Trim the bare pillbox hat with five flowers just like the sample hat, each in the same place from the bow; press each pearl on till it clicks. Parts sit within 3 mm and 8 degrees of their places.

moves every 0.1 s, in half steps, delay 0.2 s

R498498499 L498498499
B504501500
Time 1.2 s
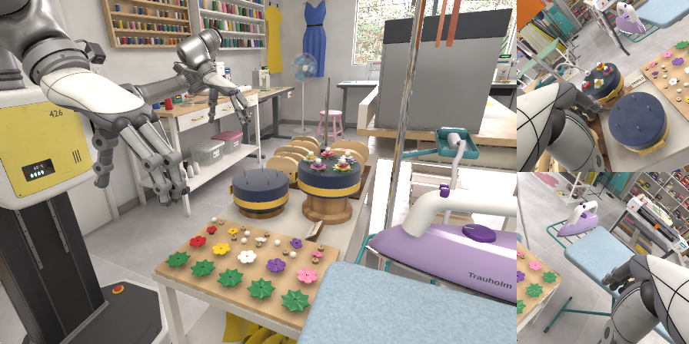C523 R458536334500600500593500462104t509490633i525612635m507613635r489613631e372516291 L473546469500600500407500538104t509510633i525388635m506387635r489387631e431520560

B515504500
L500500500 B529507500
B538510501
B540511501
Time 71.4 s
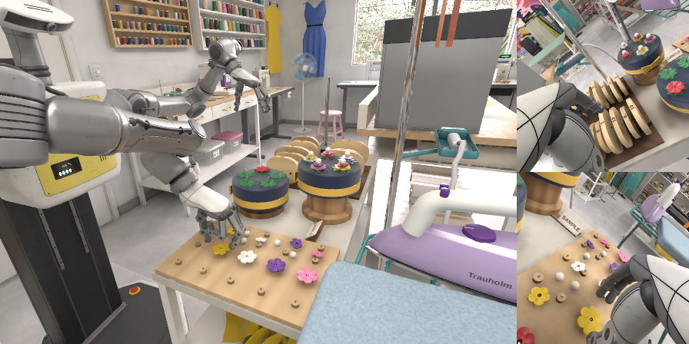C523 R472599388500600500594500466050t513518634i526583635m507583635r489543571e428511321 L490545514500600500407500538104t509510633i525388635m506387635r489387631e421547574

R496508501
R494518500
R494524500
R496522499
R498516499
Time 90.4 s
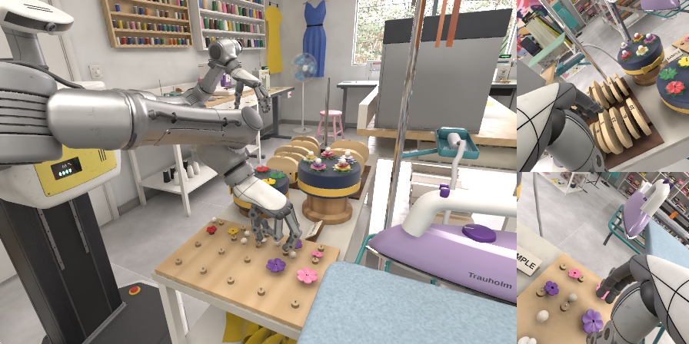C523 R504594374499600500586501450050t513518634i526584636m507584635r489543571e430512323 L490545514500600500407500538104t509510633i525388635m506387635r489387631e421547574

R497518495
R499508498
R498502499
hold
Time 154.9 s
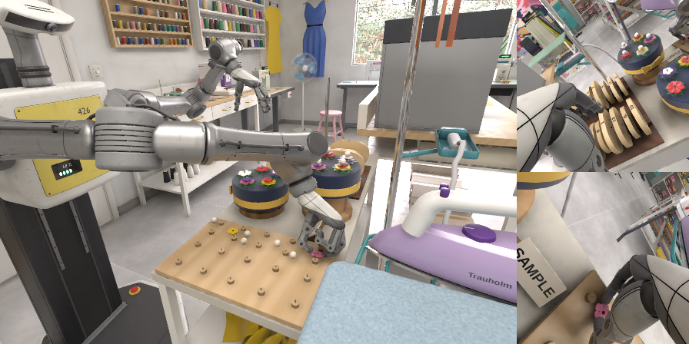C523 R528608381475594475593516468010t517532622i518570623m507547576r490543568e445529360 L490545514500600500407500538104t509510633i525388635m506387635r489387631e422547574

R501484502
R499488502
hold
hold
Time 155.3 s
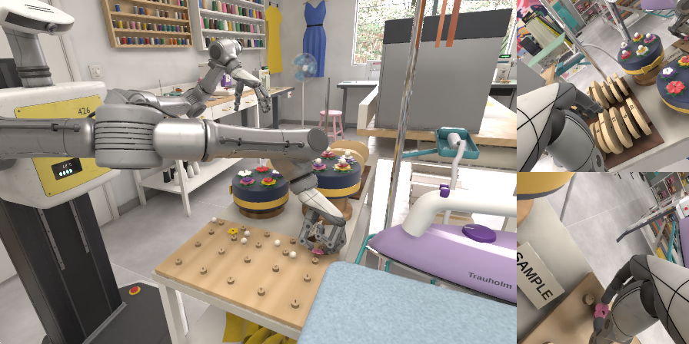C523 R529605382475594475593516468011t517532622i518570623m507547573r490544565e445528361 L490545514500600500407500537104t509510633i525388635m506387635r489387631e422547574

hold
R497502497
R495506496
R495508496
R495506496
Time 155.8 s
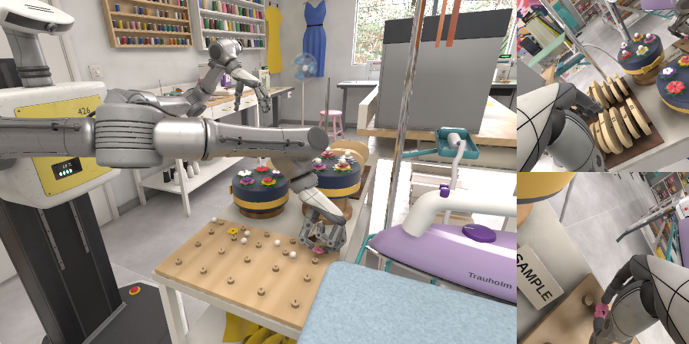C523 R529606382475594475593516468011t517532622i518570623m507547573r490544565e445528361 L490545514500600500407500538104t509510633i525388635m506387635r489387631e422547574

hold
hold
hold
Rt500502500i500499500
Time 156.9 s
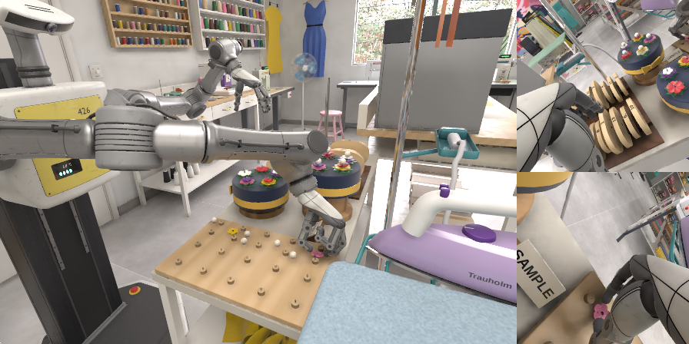C523 R529607381475594475593516468014t516530622i518572623m507547573r490544566e445529360 L490545514500600500407500537104t509510633i525388635m506387635r489387631e422547574

Rm500500505r500499504
Ri500501500m500500504
R496498499502492501500r500500502
R496498499505478504500
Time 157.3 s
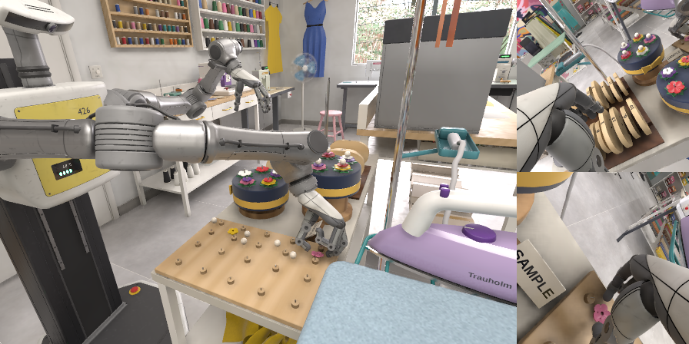C523 R529607381475594475593516468020t515525622i517576623m507547579r490543570e445529360 L490545514500600500407500537104t509510633i525388635m506387635r489387631e422547574

R495500496508468509500
R495500496512464510500
R497500497510468509500
R496502499507480506500
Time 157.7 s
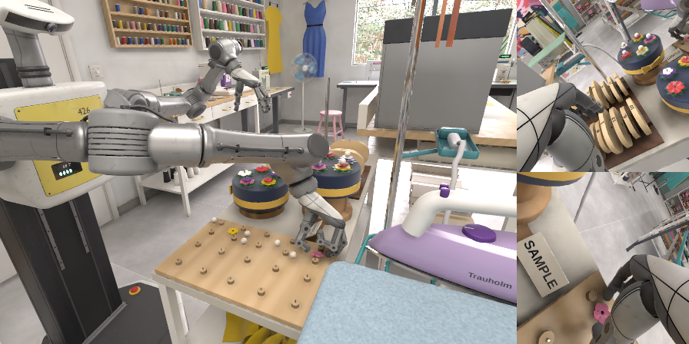C523 R528607381476593474597522487021t515525622i517577623m507547580r490543571e444529354 L490545514500600500407500538104t509510633i525388635m506387635r489387631e422547574

R496502501503490503500
hold
hold
R494502505i500500501
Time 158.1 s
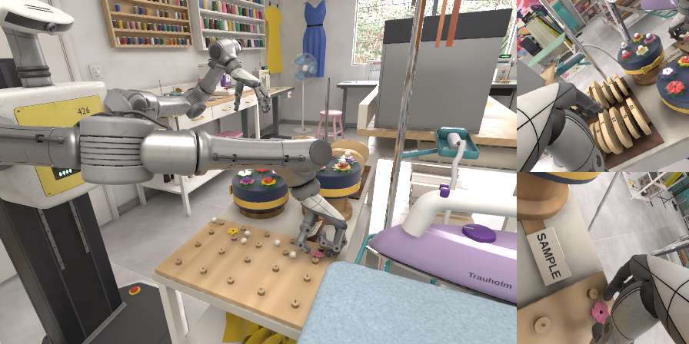C523 R528607381476594474597525498021t515525622i517577623m507547580r490543571e443530352 L490545514500600500407500538104t509510633i525388635m506387635r489387631e421547574

R496504507
hold
hold
hold
Rt500504500i500497501
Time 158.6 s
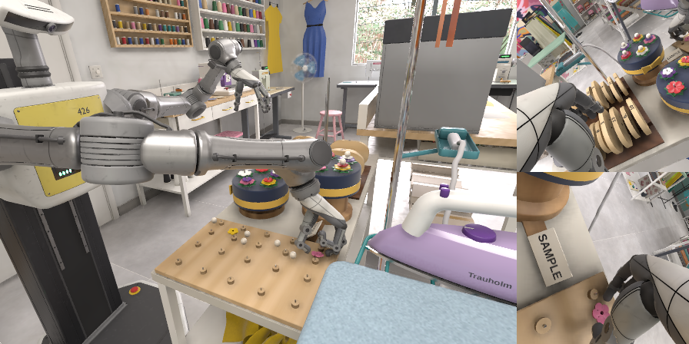C523 R528607381476594474597524497020t515525622i517576623m507547580r490543571e443530353 L490545514500600500407500538104t509510633i525388635m506387635r489387631e422547574

Rt501505500i501496501
Rt501505500
Rt501505500i501495500
R493502502t501505500i501495500
Rt501505500
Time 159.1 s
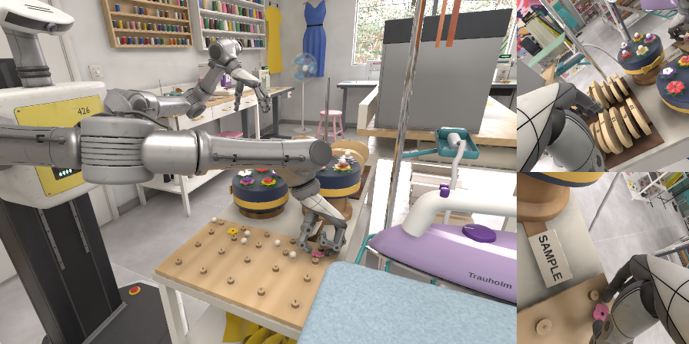C523 R529607381476594475597524498014t516530622i518573623m507547580r490543571e443530353 L490545515500600500407500537104t509510633i525388635m506387635r489387631e421547574

Rt501505500i500496501
Rt500503499i500498500
Rt500505498i500496498m500500497r500500497
Ri501496498
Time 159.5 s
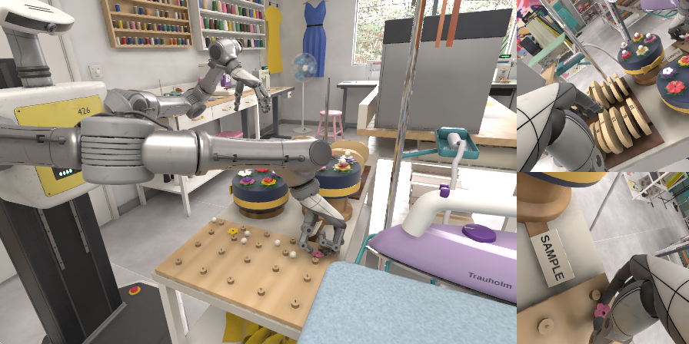C523 R528607382476594475597525498009t517533623i518569624m507547580r490543571e443530353 L490545515500600500407500537104t509510633i525388635m506387635r489387631e421547574

Rt501507498i501494498m500500496r500500497
R498494501t501507498m500500497r500500497
R499490502t501507498m500500497r500500497
R501484504t501506498i501495499m500500497r500500497
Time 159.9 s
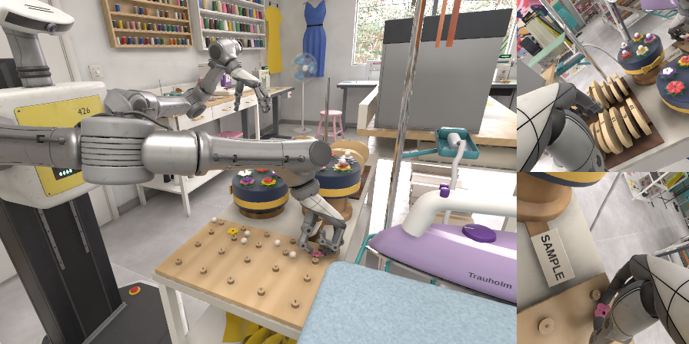C523 R528608382475594475597525498009t517533623i518569623m507547576r490543568e443530353 L490545514500600500407500537104t509510633i525388635m506387635r489387631e421547574

R499486502t500505498i500497499m500500497r500501498
R498490501m500501498
Rm500501500
R498498499i501496499
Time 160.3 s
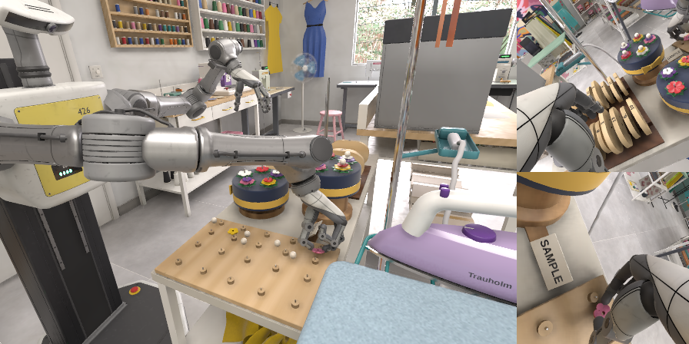C523 R529605382475594475597525498009t517533623i518569624m507547572r490544565e443529353 L490545514500600500407500538104t509510633i525388635m506387635r489387631e422547574

hold
hold
R496486499
R494474500501500498500
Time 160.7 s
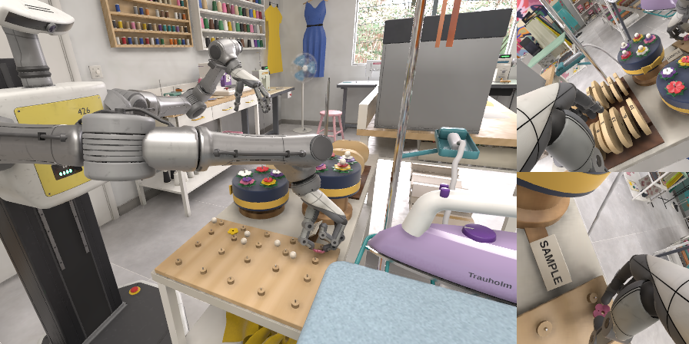C523 R529605383475594475597525498009t517534622i518570624m507548573r490544564e443529354 L490545514500600500407500538104t509510633i525388635m506387635r489387631e421547574

R489460509503500497500
R481454522506498495500
R470446539506498495500
R459444553507498496500e494470484
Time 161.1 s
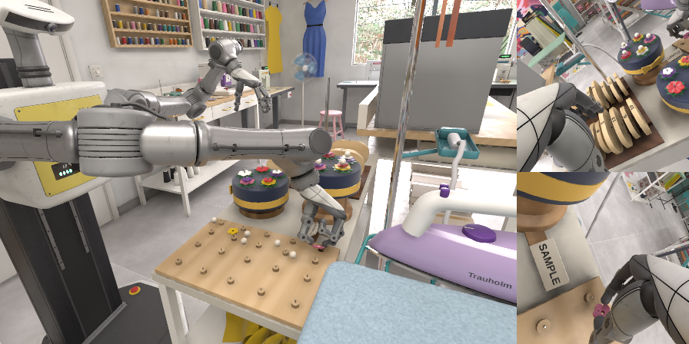C523 R528600384477594476597523498009t517534622i518570624m507548573r490544564e443524350 L490545514500600500407500538104t509510633i525388635m506387635r489387631e421547574

R454446564508498494500e495470488
R452454569508498494500i500495498r500500501e498470499
R453460576507498496500r500501500
R456462579507498496500t500505499i501494497m500500499
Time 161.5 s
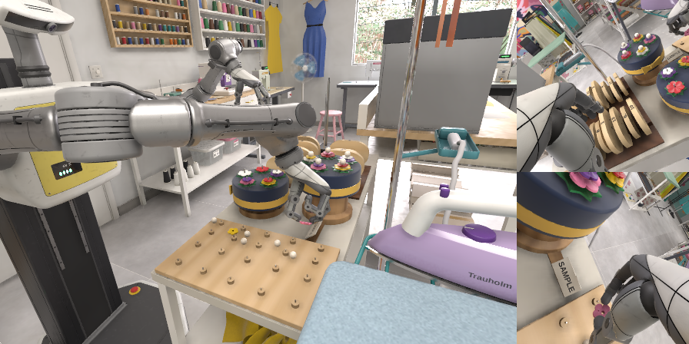C523 R520590395482596480598519501009t517534622i518570624m507548573r490544564e441517347 L490545514500600500407500538104t509510633i525388635m506387635r489387631e421547574

R458466579507498496500t500506499i501493497m500500498r499501498
R460468580507498496500t500506499
R461472582508498494500t500506499i501495498
R464474585508498494500t500505498
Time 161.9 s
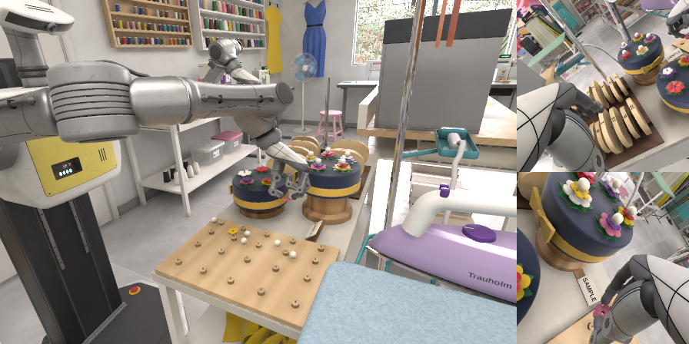C523 R512583411485598484599515503009t517533623i518569623m507548571r489545564e441511351 L490545515500600500407500537104t509510633i525388635m506387635r489387631e422547574

R468476587508498494500t500504499i500496499m500500501r500500501
R470478587508496494500i500496499
R472480588508496494500t500504499m500500502r501499502
R474482588508498494500
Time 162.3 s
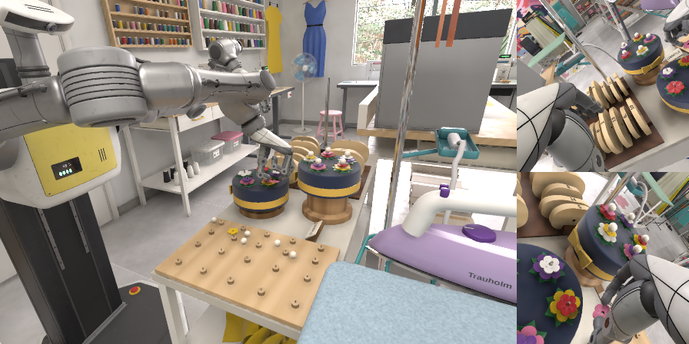C523 R505578429490599490599511505009t517533623i518569624m507548571r489545563e442507359 L490545514500600500407500537104t509510633i525388635m506387635r489387631e422547574

R477486591508498494500
R482490591509496492500
R485498579509496492500
R489502566507498492500
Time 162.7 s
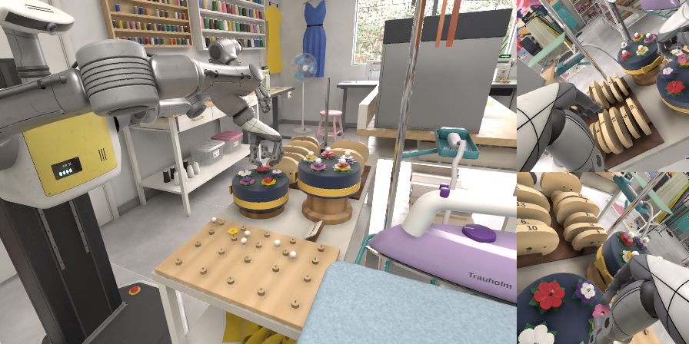C523 R500575448494600495599506508009t517533623i518569624m507548573r490544565e443506371 L490545514500600500407500537104t509510633i525388635m506387635r489387631e422547574

R491510545506498493500
R493514529506498495500
R496514513
R497510503
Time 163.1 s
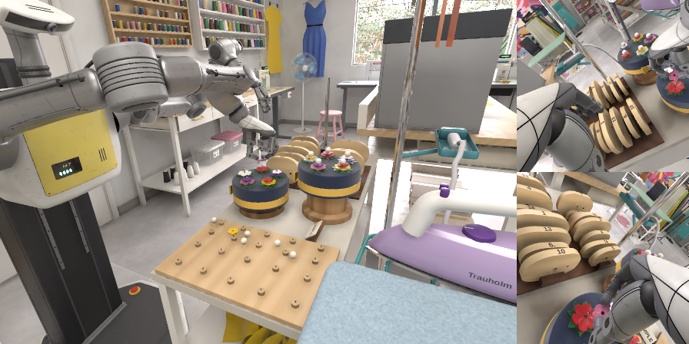C523 R499576460499600499600501510009t517533623i518569624m507548573r490544565e443507378 L490545515500600500407500537104t509510633i525388635m506387635r489387631e422547574

hold
R496500499501500498500
hold
hold
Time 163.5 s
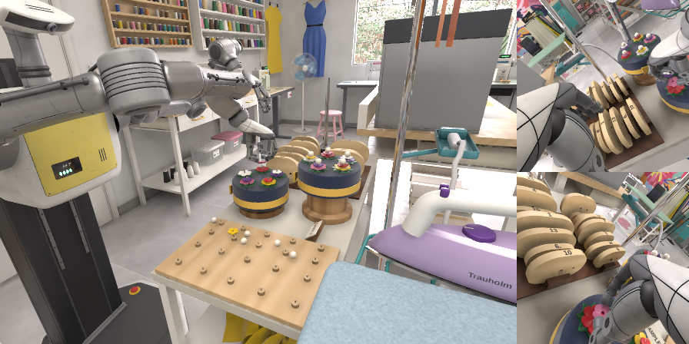C523 R499578462499600500599501510009t517533623i518569624m507548573r490544565e444508378 L490545514500600500407500538104t509510633i525388635m506387635r489387631e422547574

R499498498
R498500499
R498502499
R498506499
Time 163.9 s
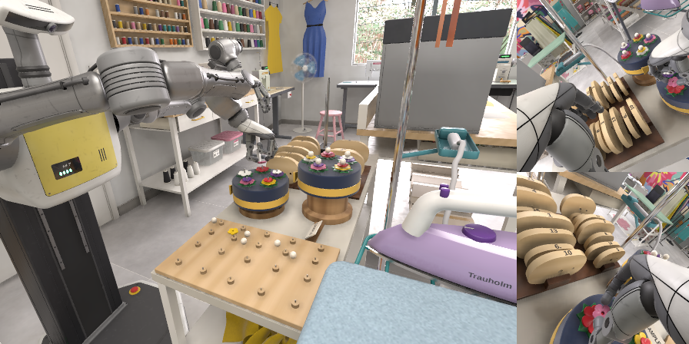C523 R499578462500600500599500510009t517533623i518569624m507548573r490544565e444508378 L490545514500600500407500537104t509510633i525388635m506387635r489387631e422547574

R498506499
R498508499
R498506499
R496508499
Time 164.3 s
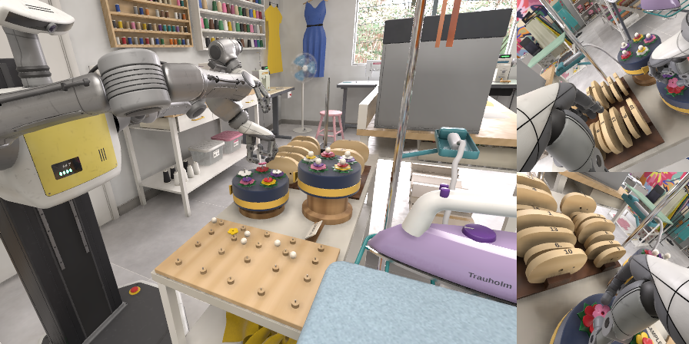C523 R499580462500600500599500510009t517533623i518569624m507548573r490544565e444509379 L490545514500600500407500537104t509510633i525388635m506387635r489387631e422547574

R496506499
R496508499
R498506499
R498504499
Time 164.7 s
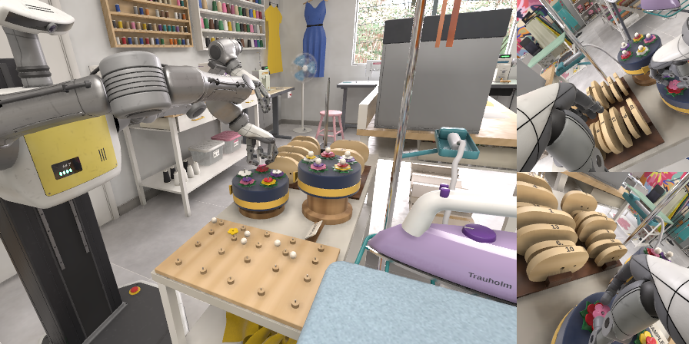C523 R499582462500600500599500510009t517533623i518569624m507548573r490544565e444510379 L490545514500600500407500537104t509510633i525388635m506387635r489387631e422547574

hold
hold
Rt500503499i501497499
Rt500501500i500499500
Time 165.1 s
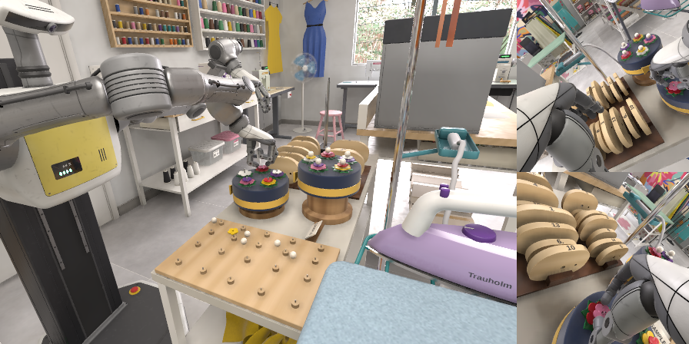C523 R499583462500600500599500510009t517533623i518569624m507548573r490544565e444510379 L490545514500600500407500538104t509510633i525388635m506387635r489387631e422547574

Rt500499500i500501500
hold
Rt500498500i500502500
Rt499496500i499503500m500500502r500500502
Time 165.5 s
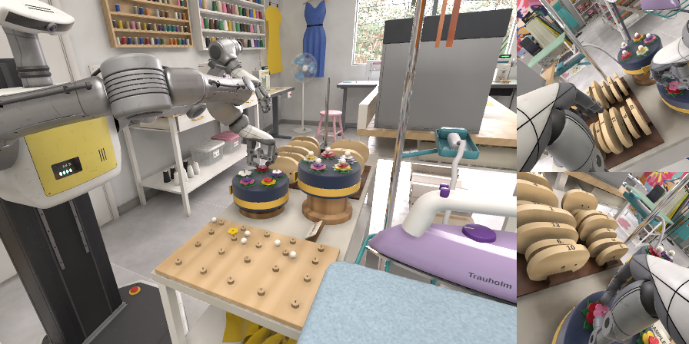C523 R499583462500600500599500510010t517533623i518569624m507548573r490544565e444510379 L490545514500600500407500537104t509510633i525388635m506387635r489387631e422547574

Rt499493500i499506500m500499505r500499504
Rt499493499i499506499m500499505r500499505
Rm499500504
Ri500501500m499500503r500500502
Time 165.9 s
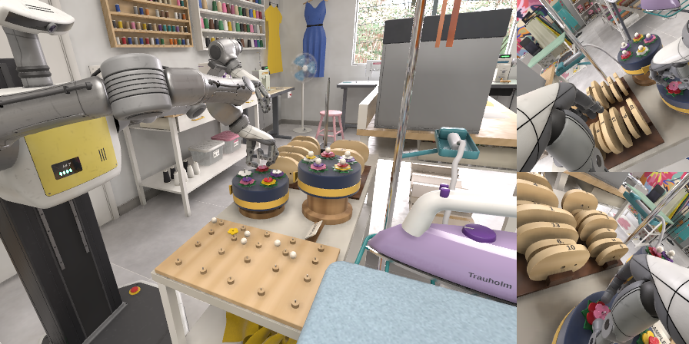C523 R499583462500600500599500510017t516528623i517574624m507547576r490544568e444510379 L490545514500600500407500537104t509510633i525388635m506387635r489387631e422547574

R496496499
R496488499m500500501r500500501
R497478497
R497462491500502500500
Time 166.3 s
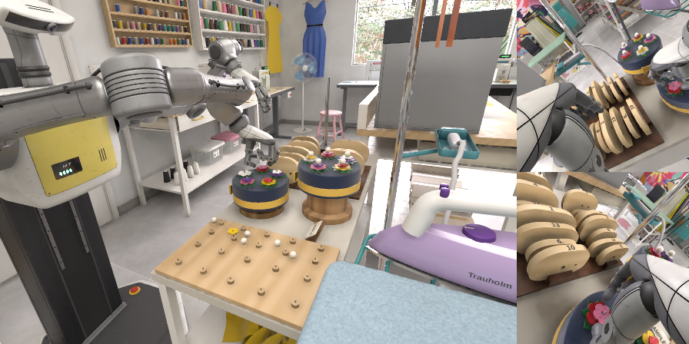C523 R499582462500600500599500510021t515524622i517577624m506547580r490543571e444510379 L490545514500600500407500537104t509510633i525388635m506387635r489387631e422547574

R494452484500504500500
R492464483500504500500
R494486486500504500500
R496498493
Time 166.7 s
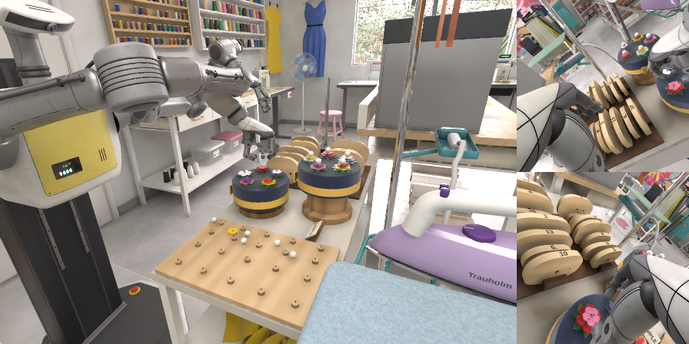C523 R498575459500600500600500508021t515524622i517576624m506547580r490543571e443505376 L490545514500600500407500538104t509510633i525388635m506387635r489387631e422547574

hold
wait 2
Rt500500501i500502502m500500501
Rt498494506i500510507m500501512
Rt496482512i502522512m499511534
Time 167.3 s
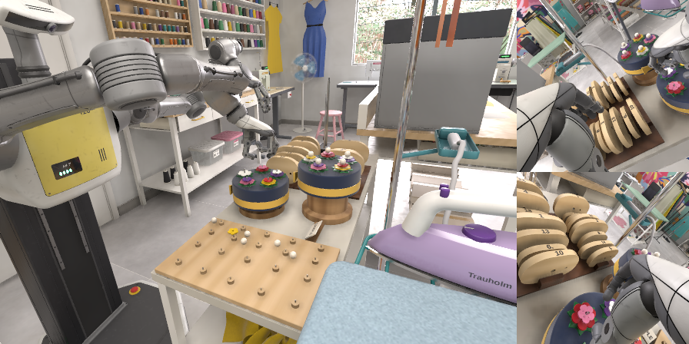C523 R498575459500600500600500507022t515524622i517577624m506547580r490543571e443505376 L490545514500600500407500537104t509510633i525388635m506387635r489387631e422547574

Rt494471510i506529509m499541550
Rt495474505i505524503m500556541
Ri506511499m501546519
Rt499493498i504504499m501527502
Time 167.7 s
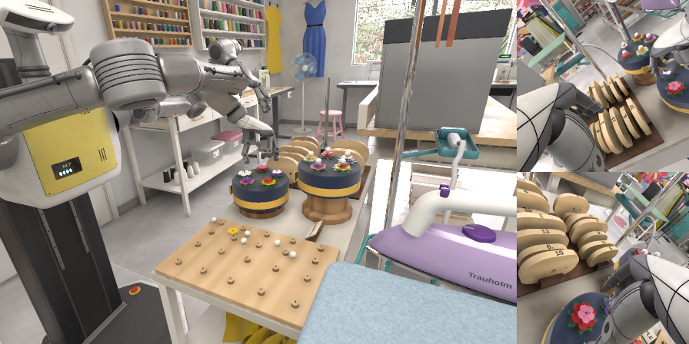C523 R498575459500600500600500507083t510497635i522609636m505583632r490543571e443505376 L490545514500600500407500538104t509510633i525388635m506387635r489387631e422547574

Rm501514499
hold
hold
R496494493500502500500t501506501i500497501m500493501
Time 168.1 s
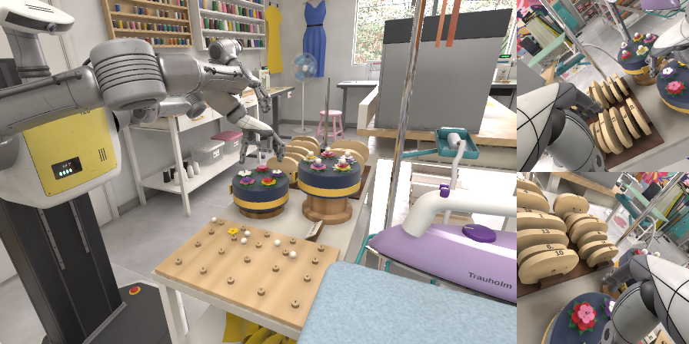C523 R498575459500600500600500507104t509490633i526613635m507612635r490543571e443505376 L490545514500600500407500538104t509510633i525388635m506387635r489387631e422547574

R495488482500504500500t501510501i500493501m500489500
R489484466500506500500t502512501i500490501m500488500
R486486450500508500500t502511500i500490500m500490500
R483490430500510500500t502510500i500491499m500490500
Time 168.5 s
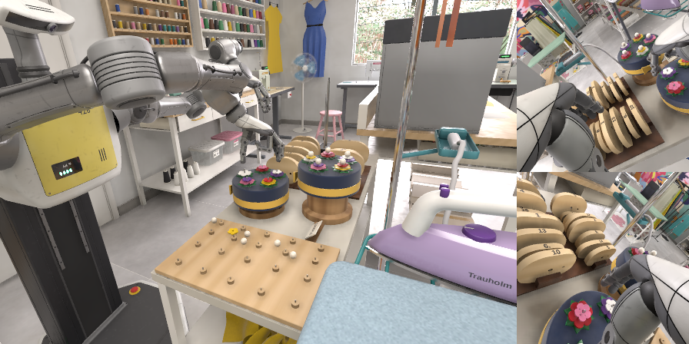C523 R498573455500600500600500505088t510500634i526605636m507602635r490543571e443503373 L490545515500600500407500538104t509510633i525388635m506387635r489387631e422547574

R481494417500512500500t502510500i500491499m500489500
R479500408499512502500t502511500i500491500m500489500
R476506403499512502500t502511500i500490500m500489500
R477516401498512501500t502510500i500489500m500489500
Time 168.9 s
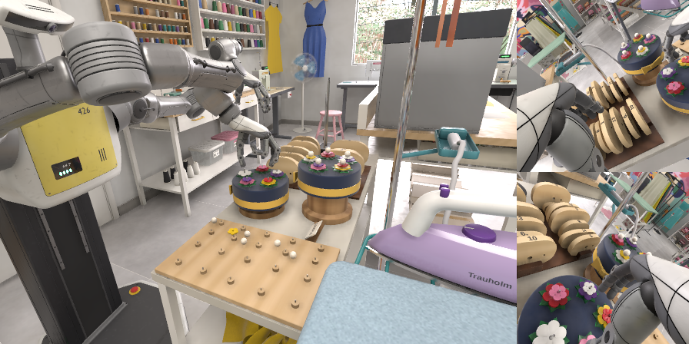C523 R494572440500600501600500497062t512513634i525593635m507589635r490543571e441500359 L490545514500600500407500538104t509510633i525388635m506387635r489387631e422547574

R477524401498512501500t501509500i500489500m500489500
R478534406499510502500t501509500i500489500m500489500e482520426
R479544410500510500500t501509500i500489500m500495500
R480560421500510500500t501504500i500495500m500495500
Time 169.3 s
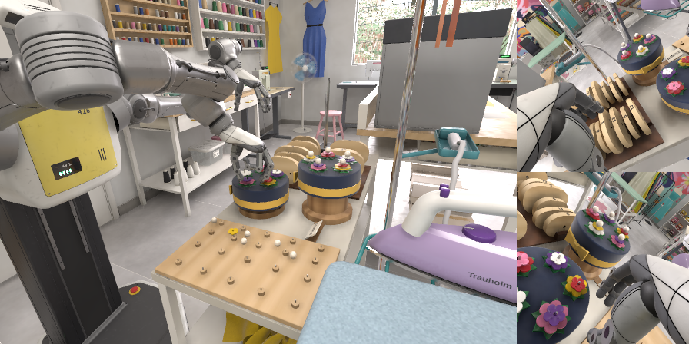C523 R490577420500600500599500489036t514525634i525579636m507575635r490543571e437501343 L490545515500600500407500538104t509510633i525388635m506387635r489387631e421547574

R482570434498510501500t500503500i500495500
R487572452498508501500t500499500i500499500m500499500
R492566471500506500500t500505499i500496499m500498499r500500498
R496552486500504500500t500502500i500498500m500499500r499500500
